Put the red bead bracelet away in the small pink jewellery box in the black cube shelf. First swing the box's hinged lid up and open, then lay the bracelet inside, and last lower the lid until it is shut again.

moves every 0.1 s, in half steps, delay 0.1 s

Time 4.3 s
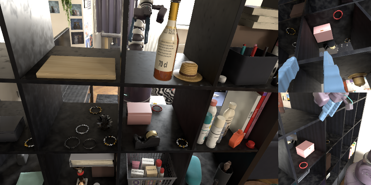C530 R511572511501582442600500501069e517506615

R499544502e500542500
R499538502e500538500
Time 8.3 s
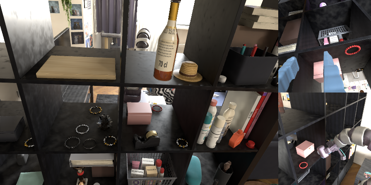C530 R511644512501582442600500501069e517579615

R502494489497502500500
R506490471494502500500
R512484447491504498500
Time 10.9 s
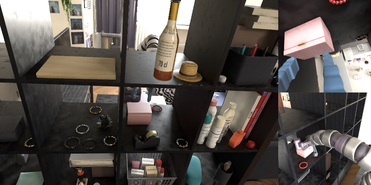C530 R521637463492562422599495485069e532582582

R497524492
R488516508
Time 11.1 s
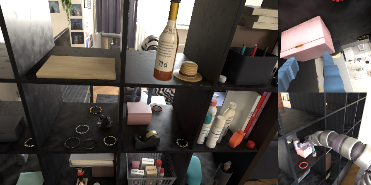C530 R520639461492562422599495485069e532583581

R476508519500502500500
R462508526
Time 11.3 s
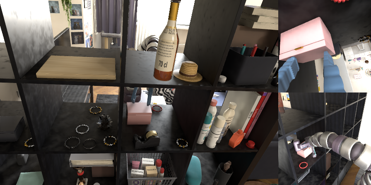C530 R519639462491561421599495485069e531583582

R460508529e475496523
R462506526e482498518
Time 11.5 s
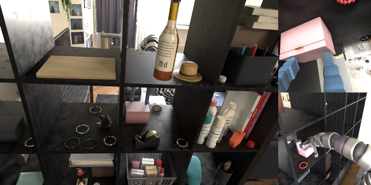C530 R515639464491560421599496485069e528582585

R470504519
R484494513
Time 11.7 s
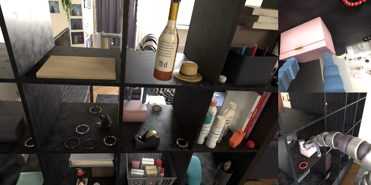C530 R512639467491560421599495485069e526582587

R497482510
R517472517498502499500
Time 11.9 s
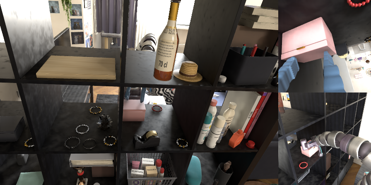C530 R511638468491561421599495485069e526581588

R536474528497504503500
R544492541
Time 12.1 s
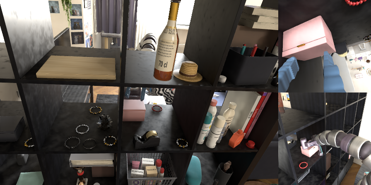C530 R513636470490560421599495484069e531583591

R540514545497502503497
R529540546496502502500
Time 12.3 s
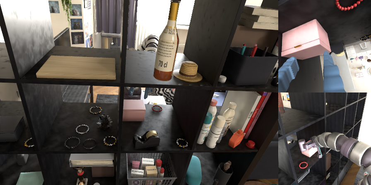C530 R519637476488559420598497482067e535587597

R522562545497502503500e533564547
R508564531499502504500e522554530
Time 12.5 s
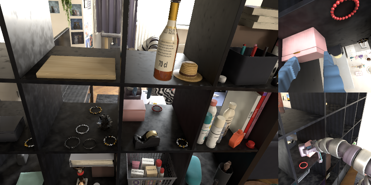C530 R521642479487557419598497482066e538594603

R492554512499502504500e503532508
R485538495e497512492
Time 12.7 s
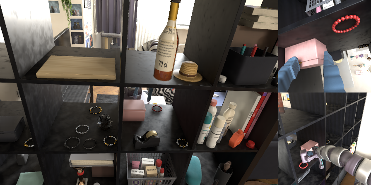C530 R522648482485556418598499481066e539598604

R482524487502500501500
R488508490
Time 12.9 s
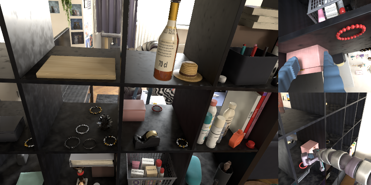C530 R519652481485556418598499481066e538598602

hold
hold
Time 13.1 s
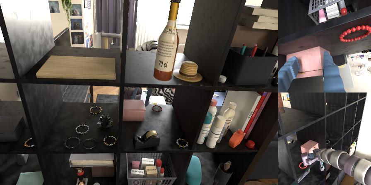C530 R519653480485556418598500481066e538597601

hold
R498498490
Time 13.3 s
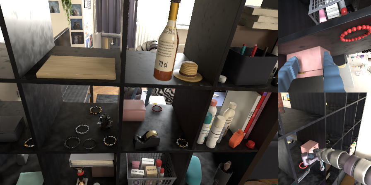C530 R519653480485556418598500481066e538597601

R494498479500498500500
R493496478
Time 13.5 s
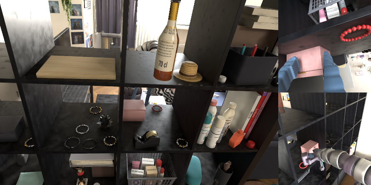C530 R518653478484556419598500481066e537596599

R490496481
R488496487499498502500
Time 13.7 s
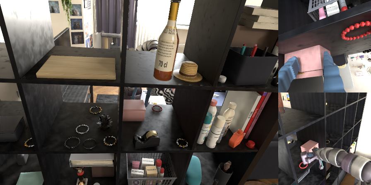C530 R517653476485556419598500482066e537594596

R485496495
R484496500498500506500
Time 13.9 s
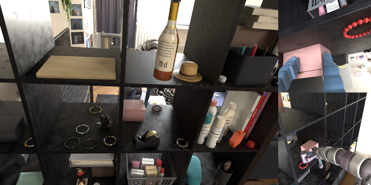C530 R517653475486556419598500483066e535594595

R483498498497500513500
R483498498497500521500
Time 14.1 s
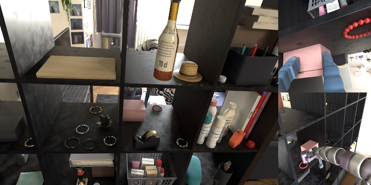C530 R517653475484555418598502483067e537595596

R481500497497500529500
R483500498497494531500
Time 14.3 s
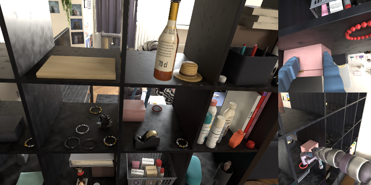C530 R516653474480553417598511483067e542600597

R487500500498488533500
R489498501498484530500
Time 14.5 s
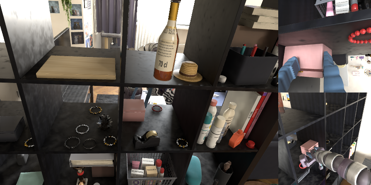C530 R516653474477549416597521486067e543602598

R490500502502480525500
R489498504503484518500
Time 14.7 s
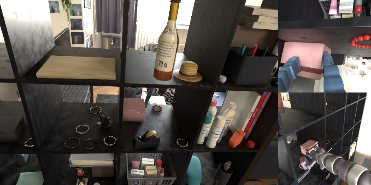C530 R517653475478546414595530492067e540601599

R489500501502490513500
R487502500503494508500
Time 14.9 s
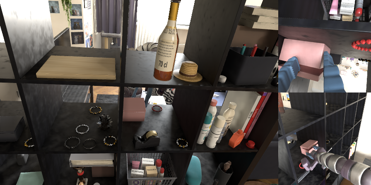C530 R517652475481545413594535497066e538600600

hold
hold
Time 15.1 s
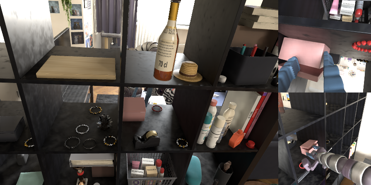C530 R517652475482545413593536499067e538600600

R495490496501498498500
R502474494501494493500
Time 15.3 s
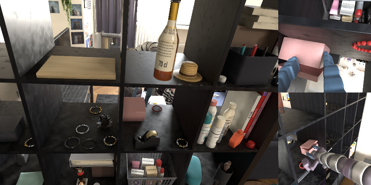C530 R517652475482546413594535499067e537599600

R505458488496494483500
R507446482491496477500
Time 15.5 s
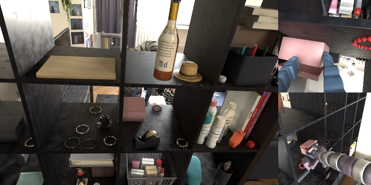C530 R518649474486546412595531501066e533594599

R507442477490496475500
R505444473490496475500
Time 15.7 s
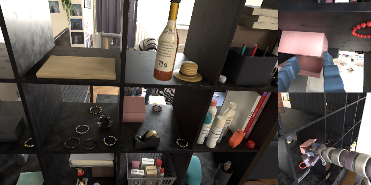C530 R519643472491544411598522501066e528590598

R505452467491498477500
R506456463491498479500
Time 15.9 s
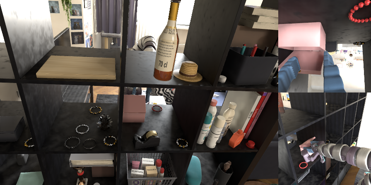C530 R519638468496542409599513502066e523586595

R505462457490498484500
R504468453492498485500
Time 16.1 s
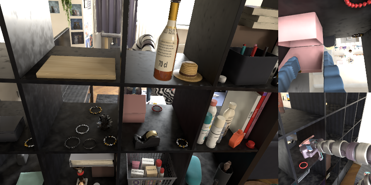C530 R520633464500540408600506502066e520584591

R506480450492500491500
R507488448
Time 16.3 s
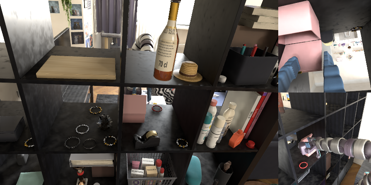C530 R521631458502538407600501502066e519582586

R508498454496498499500
R505500467
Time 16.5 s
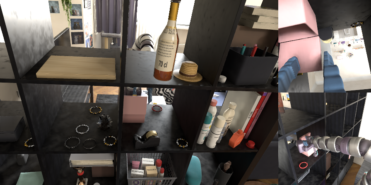C530 R522630452502537407600500502066e519582580

R500502500
R499502528
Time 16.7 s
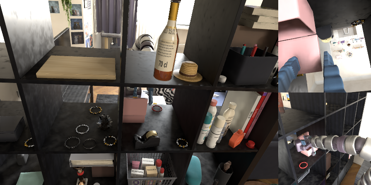C530 R522630449502536407600500503066e519582579

R510504543504494501500
R526506546513490503503
